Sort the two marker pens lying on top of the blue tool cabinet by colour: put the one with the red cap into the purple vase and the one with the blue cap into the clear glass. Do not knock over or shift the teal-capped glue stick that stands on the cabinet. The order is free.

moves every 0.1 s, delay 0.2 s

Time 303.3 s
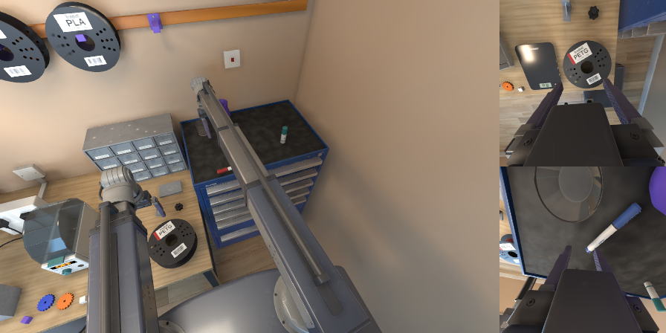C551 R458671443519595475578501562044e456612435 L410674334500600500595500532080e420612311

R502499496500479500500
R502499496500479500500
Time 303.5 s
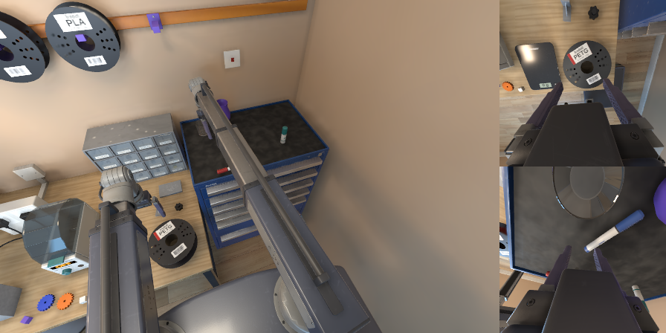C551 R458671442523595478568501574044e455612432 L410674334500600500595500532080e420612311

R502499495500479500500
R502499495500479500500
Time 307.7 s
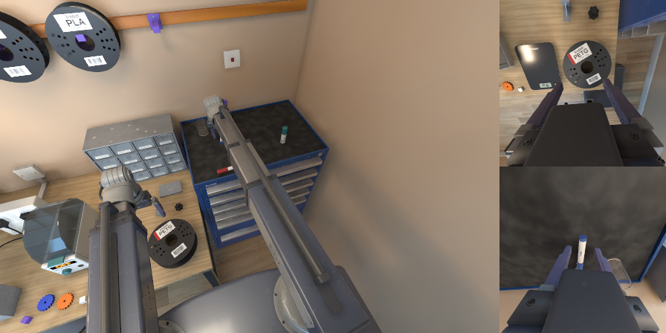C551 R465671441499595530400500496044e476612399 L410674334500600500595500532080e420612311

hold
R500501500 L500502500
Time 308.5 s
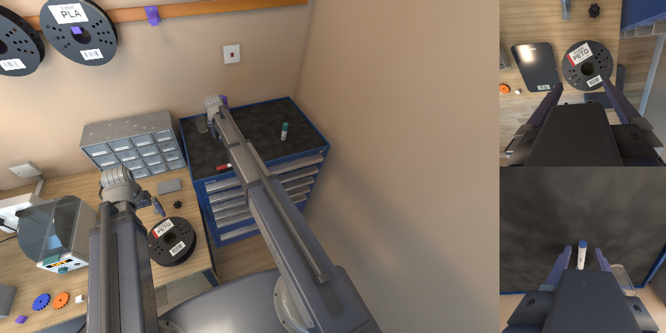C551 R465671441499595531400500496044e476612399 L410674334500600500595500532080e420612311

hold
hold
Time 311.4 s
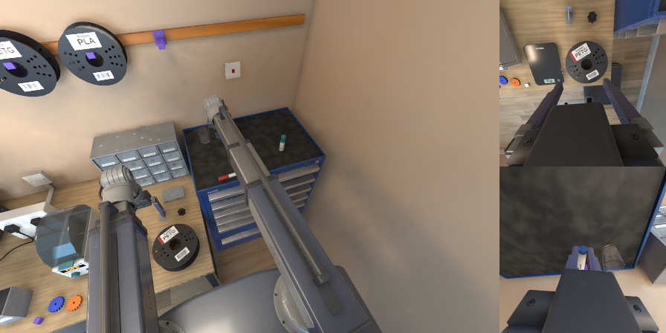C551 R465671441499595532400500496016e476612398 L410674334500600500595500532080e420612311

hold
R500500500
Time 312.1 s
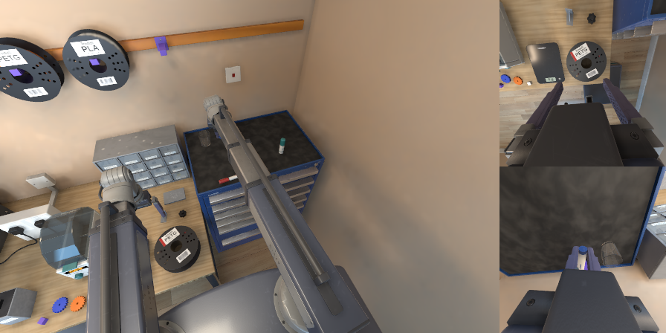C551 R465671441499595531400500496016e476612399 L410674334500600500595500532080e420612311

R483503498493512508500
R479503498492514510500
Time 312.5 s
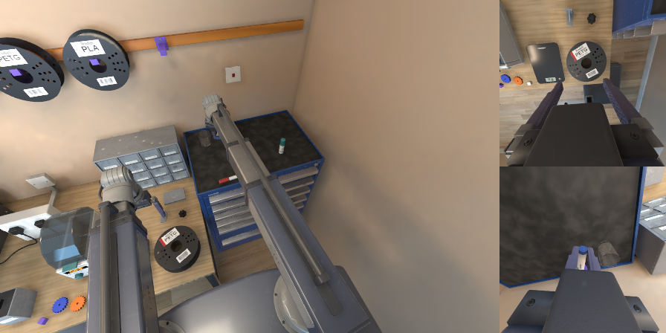C551 R460673441494597523401491511016e474612403 L410674334500600500595500532080e420612311

R484500501491516511500
R485499503491516511500
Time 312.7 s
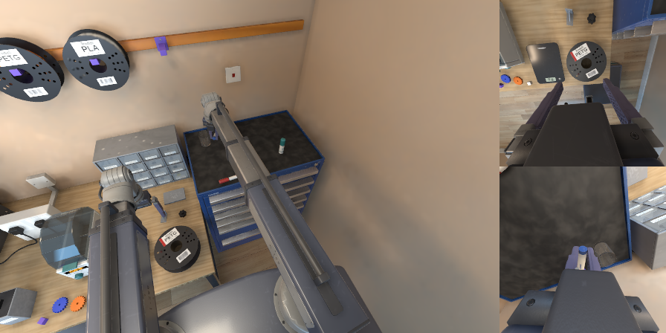C551 R456673441489598518404485522016e473612406 L410674334500600500595500532080e420612311

R487498503491516511500
R489497505491516510500
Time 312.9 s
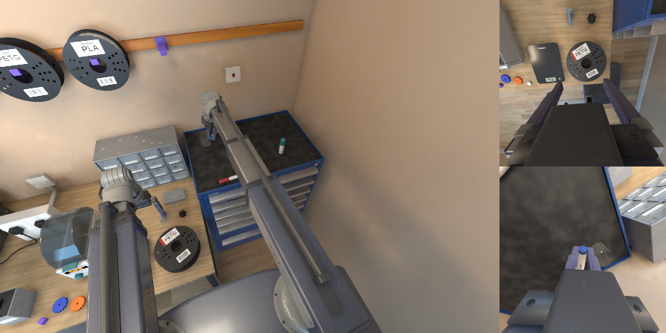C551 R453673441483598514408479534016e473612409 L410674334500600500595500532080e420612311

R491495506491516510500
R493494508491515511500
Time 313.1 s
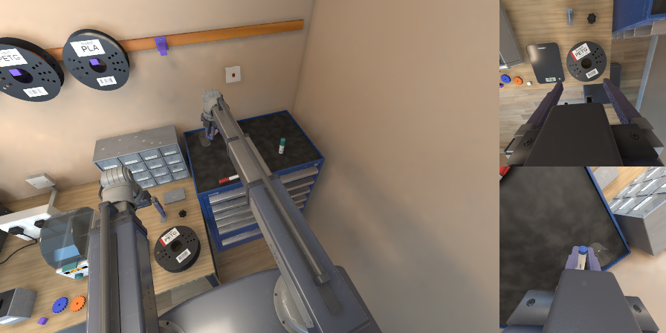C551 R450672442478597510414475545016e474612413 L410674334500600500595500532080e420612311

R494493509491515511500
R495492510490516511500
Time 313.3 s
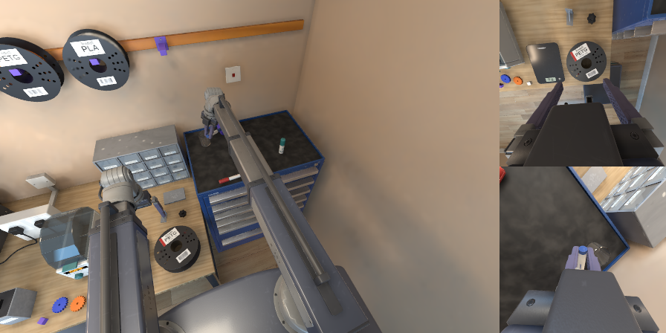C551 R449672444472596507421473555016e476612416 L410674334500600500595500532080e420612311

R496491510490516511500
R497490512491516511500
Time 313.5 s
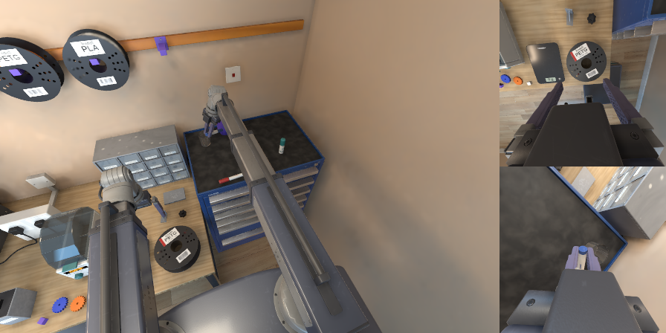C551 R447670446465594504430471565016e478612420 L410674334500600500595500532080e420612311

R498489513491516511500
R498488513491516511500
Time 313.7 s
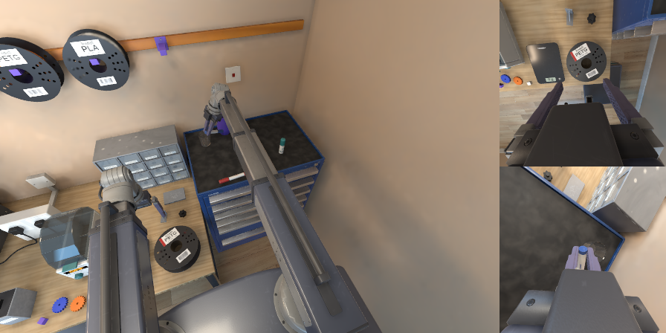C551 R447669448458591502440471574016e481612423 L410674334500600500595500532080e420612311

R498488514491516511500
R497487514491516510500
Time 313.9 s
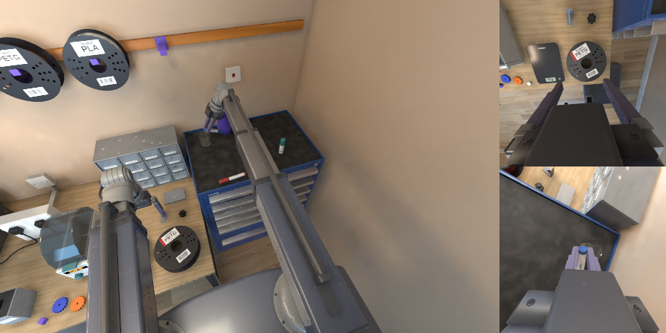C551 R447667451452588501450472582016e484612426 L410674334500600500595500532080e420612311

R496487514491516510500
R495486514491516511500
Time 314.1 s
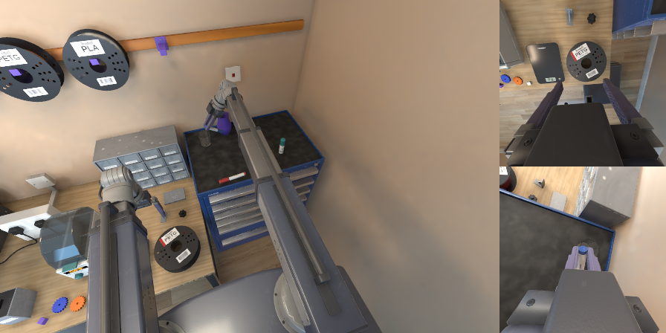C551 R446665453447585502459473587016e485612427 L410674334500600500595500532080e420612311

R493485513491516511500
R490484513491516511500
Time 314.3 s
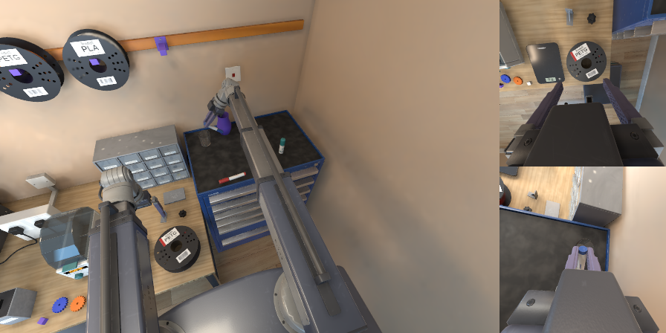C551 R445662456440580503474477594016e489612430 L410674334500600500595500532080e420612311

R487484511491516511500
R485484510491516511500
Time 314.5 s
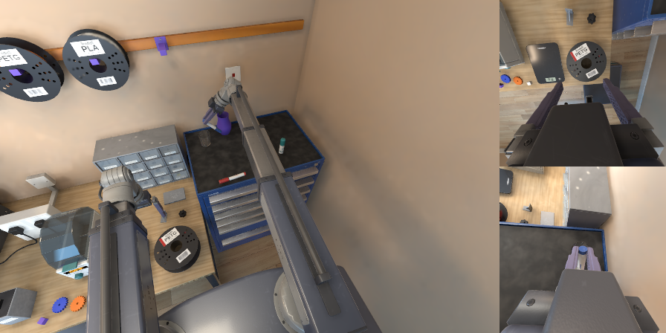C551 R443659459435576505486482597016e490612432 L410674334500600500595500532080e420612311

R481484508491516511500
R477484507492515510500
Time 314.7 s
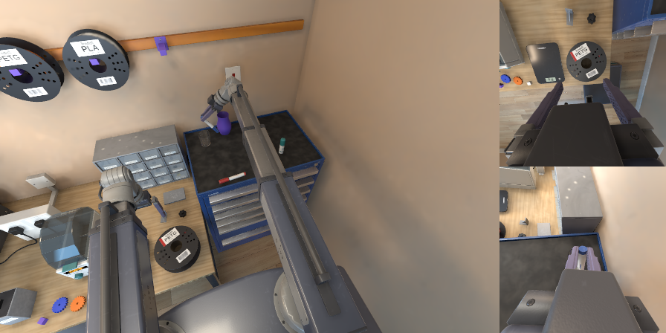C551 R440656461430571508498487599016e490612432 L410674334500600500595500532080e420612311

R476486504493513509500
R479489502494510507500
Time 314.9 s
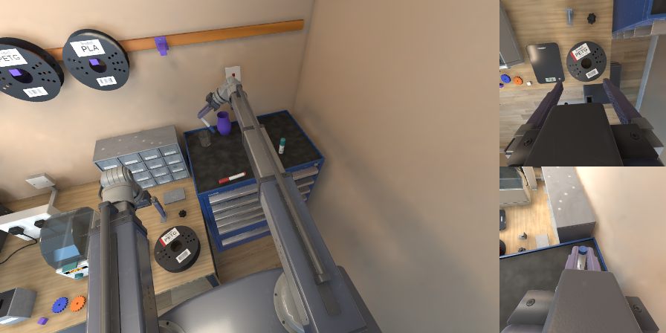C551 R436654463426567511509494599016e488612432 L410674334500600500595500532080e420612311

R487493500496506504500
R495496500
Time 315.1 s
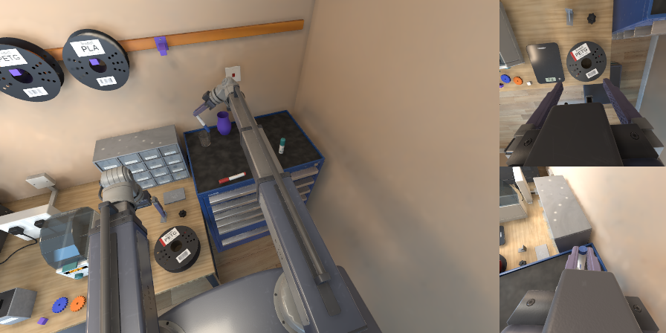C551 R431651464424563514517499599016e486612431 L410674334500600500595500532080e420612311

hold
hold
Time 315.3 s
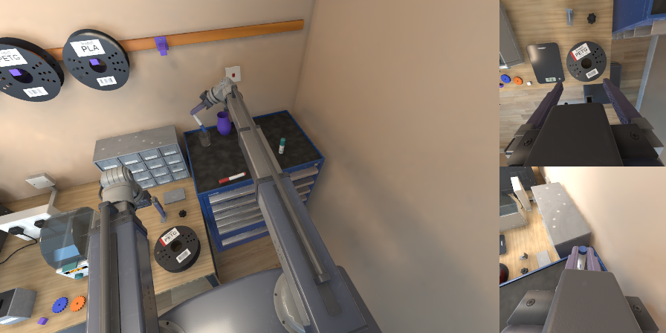C551 R430651464423562515519500598016e485612430 L410674334500600500595500532080e420612311

R500499499500500500500
R500503499e500504499 L500504499e500504500
R500511499e500512499 L500511499e500512500
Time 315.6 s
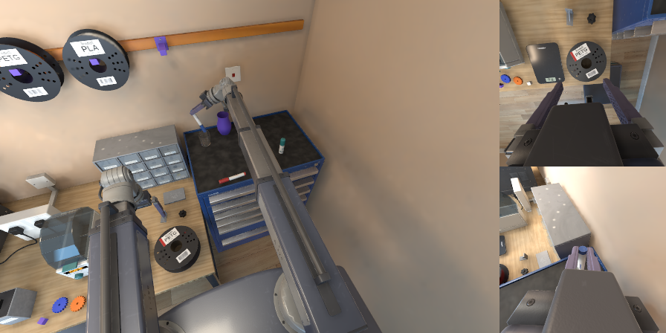C551 R430651464423562515519500598016e485612430 L410674334500600500595500532080e420612311

R501521500e499520500 L500521500e500520500
R501527500e498524500 L501527500e500524500
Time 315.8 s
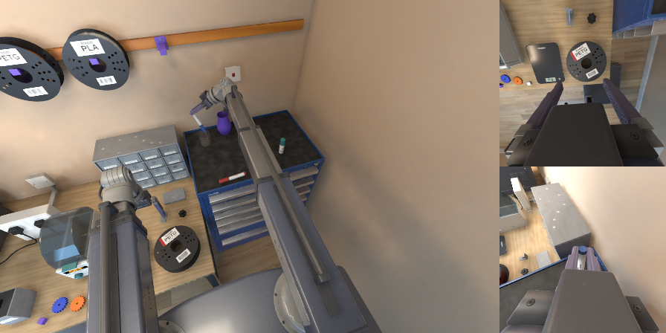C551 R430651464423562515519500598016e485612430 L410674334500600500595500532080e420612311

R500531499e497525500 L501531500e500525500
R500528499e498524500 L500530499e500524499
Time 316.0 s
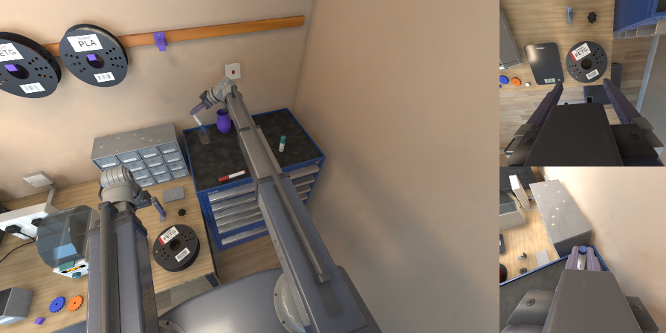C551 R430651464424563515519500598016e485612430 L410674334500600500595500532080e420612311

R500525499e499524500 L500528499e500524500
R501520500e502524499 L500524499e500524500
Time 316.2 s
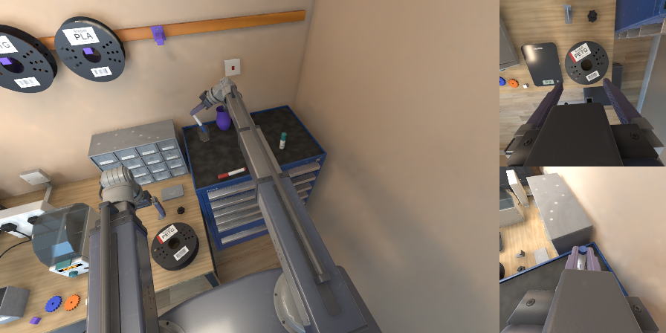C551 R430652464424564515519500598016e484612430 L410674334500600500595500532080e420612311

R501513500e502517499 L500516500e500517500
hold
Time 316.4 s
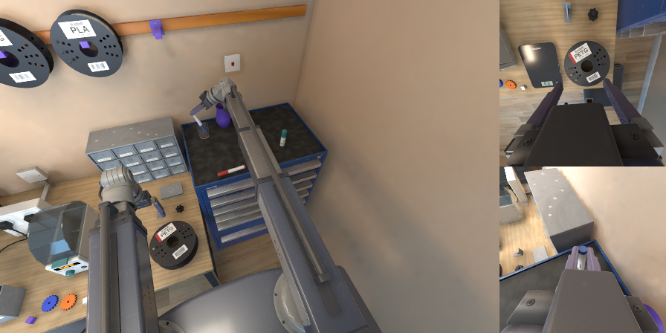C551 R430651464424563515519500598016e485612430 L410674334500600500595500532080e420612311

R500499499
L501498499
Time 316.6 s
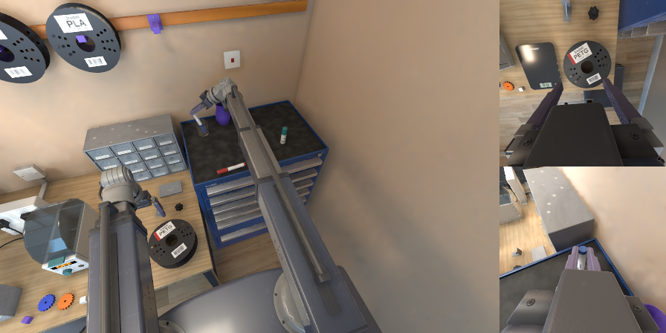C551 R430651464423562515519500598016e485612430 L409674334500600500595500532080e420612311

hold
hold
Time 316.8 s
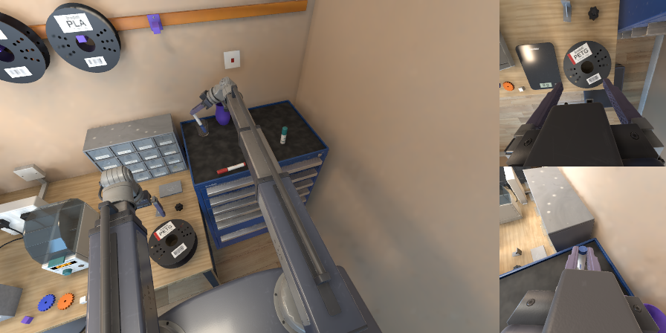C551 R430651464423562515519500598016e485612430 L410674334500600500595500532080e420612311

R500499499500500500528
hold
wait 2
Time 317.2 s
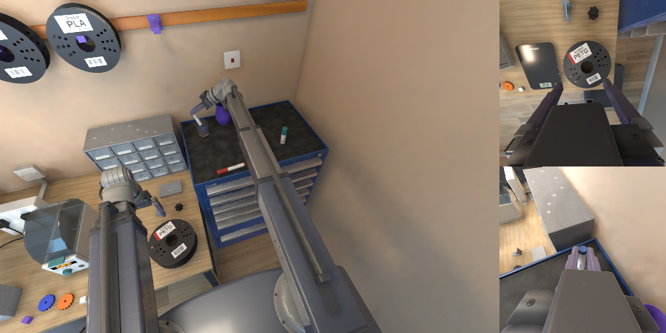C551 R430651464423562515519500598016e485612430 L410674334500600500595500532080e420612311

hold
hold
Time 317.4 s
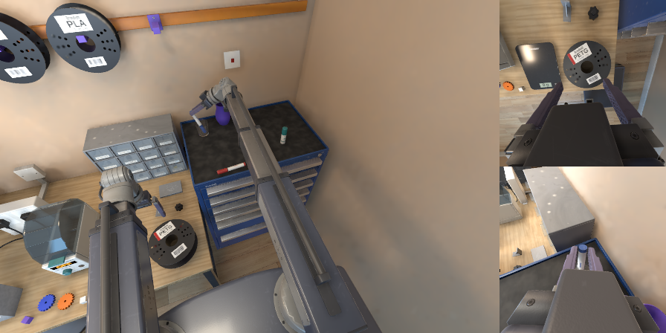C551 R430651464423563515519500598025e485612430 L410674334500600500595500532080e420612311

hold
hold
